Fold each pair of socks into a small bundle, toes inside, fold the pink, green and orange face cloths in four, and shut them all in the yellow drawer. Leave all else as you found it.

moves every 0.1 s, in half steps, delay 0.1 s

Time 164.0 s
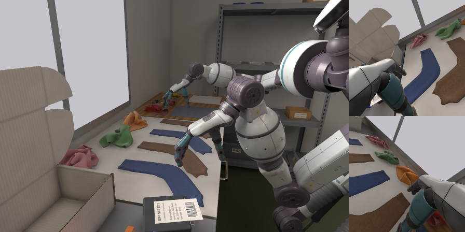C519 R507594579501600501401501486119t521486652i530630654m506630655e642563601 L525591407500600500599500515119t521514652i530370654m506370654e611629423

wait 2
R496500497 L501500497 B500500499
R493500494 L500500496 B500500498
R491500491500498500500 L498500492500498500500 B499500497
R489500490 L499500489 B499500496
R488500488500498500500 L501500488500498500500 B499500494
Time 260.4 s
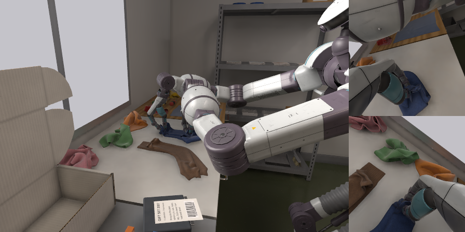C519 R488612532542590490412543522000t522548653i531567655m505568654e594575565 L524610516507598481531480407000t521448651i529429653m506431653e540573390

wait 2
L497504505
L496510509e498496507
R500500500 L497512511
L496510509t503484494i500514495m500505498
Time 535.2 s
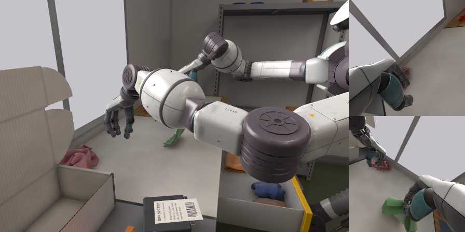C519 R515556495501600499404501528000t523550651i529572654m506570653e603537576 L452584444500600500586500448030t522467653i530417655m506416654e549548346

R495432466501500496500
R495434464499502496500
R498446469499502496500e471460470
R498462478t502520492e486454485
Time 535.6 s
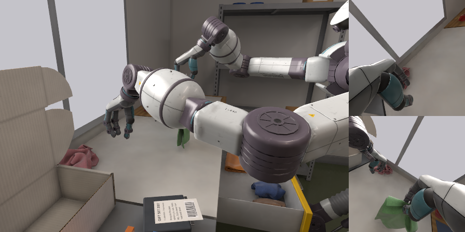C519 R514541488504600499404504529000t523550651i529572654m506570653e596529569 L452584444500600500586500448030t522467653i530417655m506416654e549548346

R501480487499500498500
hold
Ri500483494
Rm500493497
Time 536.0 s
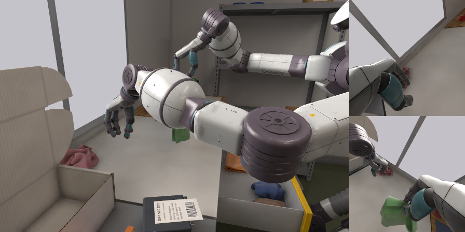C519 R514539486505600499404505529000t523550651i529572654m506570653e595525568 L452584444500600500586500448030t522467653i530417655m506416654e549548346

hold
R500500500
Rm501493497 B494500500
B482500500
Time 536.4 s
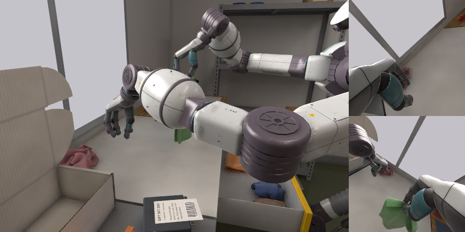C519 R514539486505600498404505529000t523550651i530571654m506569653e596525568 L452584444500600500586500448030t522467653i530417655m506416654e550548346

B467500500
B453500500
B442500500
B436500500
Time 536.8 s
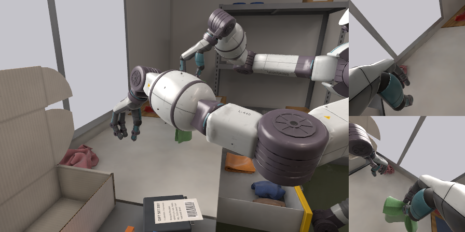C519 R530539482505600498404505529000t523550651i530571654m506569653e612525564 L468585440500600500586500448030t522467653i530417655m506416654e566548342

B435500500
B438500500
B445500500
B456500500
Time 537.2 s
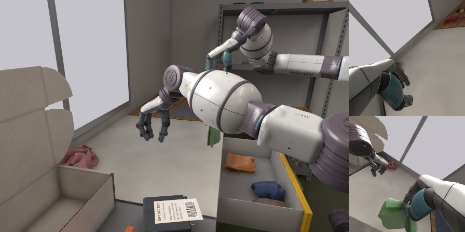C519 R553539477505600499404505529000t523550651i530571654m506569653e636525559 L490584435500600500586500448030t522467653i530417655m506416654e590548336

B470500500
B486500500
hold
hold
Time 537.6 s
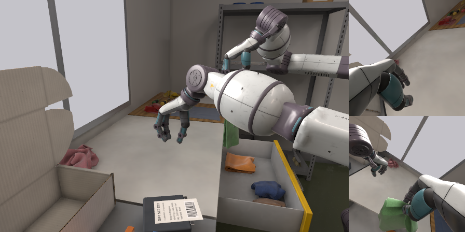C519 R564538474504600499404504529000t523550651i530571654m506569653e644525557 L502583432499600500586501448030t522467653i530417655m506416654e598548334

L494506502
hold
hold
hold
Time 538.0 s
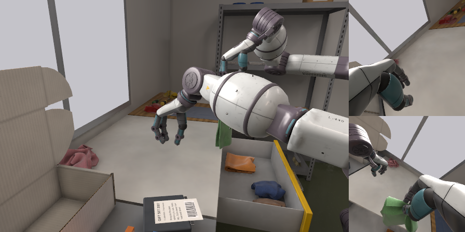C519 R562539475505600498404505529000t523550651i530571654m506569653e644525557 L500584432500600500586500448030t522467653i530417655m506416654e598548335

hold
hold
hold
hold
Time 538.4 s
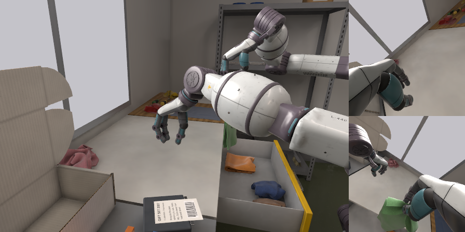C519 R562539475505600498404505529000t523550651i530571654m506569653e644525557 L500585432500600500586500448030t522467653i530417655m506416654e598548334

hold
hold
hold
hold
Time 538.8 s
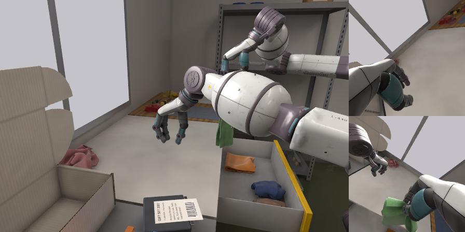C519 R562539475505600498404505529000t523550651i530571654m506569653e644525557 L500584432500600500586500448030t522467653i530417655m506416654e598548334

hold
hold
hold
hold
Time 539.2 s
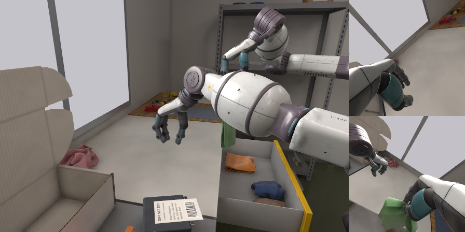C519 R562539475505600498404505529000t523550651i530571654m506569653e644525557 L500584432500600500586500448030t522467653i530417655m506416654e598548334

hold
hold
hold
hold
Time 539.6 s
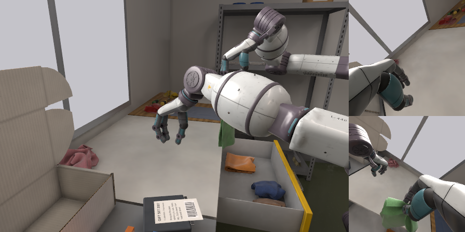C519 R562539475505600498404505529000t523550651i530571654m506569653e644525557 L500584432500600500586500448030t522467653i530417655m506416654e598548334

hold
hold
hold
hold
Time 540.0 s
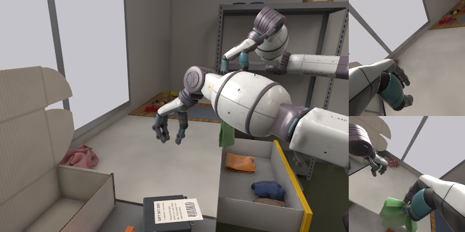C519 R562539475505600498404505529000t523550651i530571654m506569653e644525557 L500584432500600500586500448030t522467653i530417655m506416654e598548334

hold
hold
hold
hold
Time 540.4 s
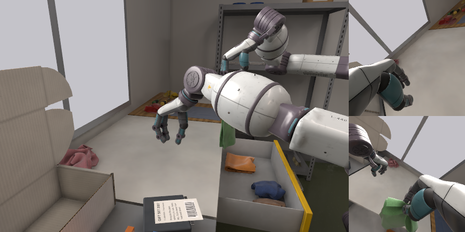C519 R562539475505600498404505529000t523550651i530571654m506569653e644525557 L500584432500600500586500448030t522467653i530417655m506416654e598548334

hold
hold
hold
hold
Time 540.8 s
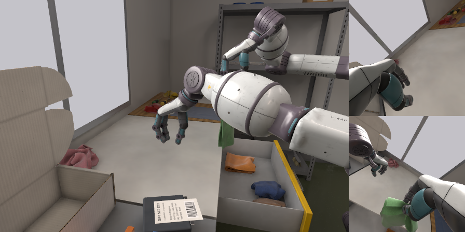C519 R562539475505600498404505529000t523550651i530571654m506569653e644525557 L500584432500600500586500448030t522467653i530417655m506416654e598548334

hold
hold
hold
hold
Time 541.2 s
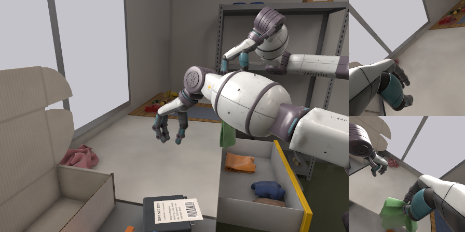C519 R562539475505600498404505529000t523550651i530571654m506569653e644525557 L500584432500600500586500448030t522467653i530417655m506416654e598548334

hold
hold
hold
R516504491499500498500
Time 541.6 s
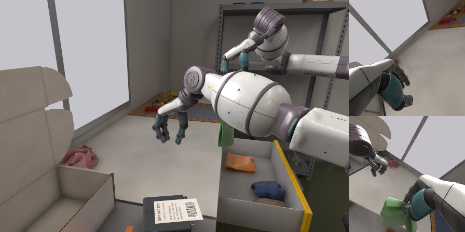C519 R562539475505600498404505529000t523550651i530571654m506569653e644525557 L500584432500600500586500448030t522467653i530417655m506416654e598548334

R534508480499500496500e506484507
R550516470498500492500e509474510
R558520468497500490500e511464511
R556532468497500490500e511472511
